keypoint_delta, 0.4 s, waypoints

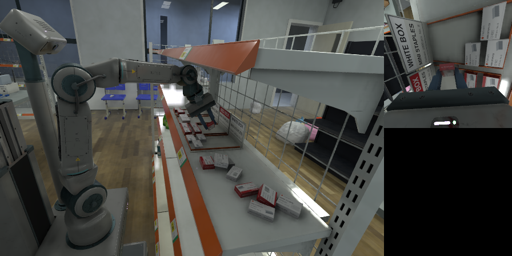R 89 271 719, 49 87 10, -84 50 -20, 30. Base. Camera 1280, 2 38 93, 100 -5 0

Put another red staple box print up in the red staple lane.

R542511508386506611392468617 B500500500
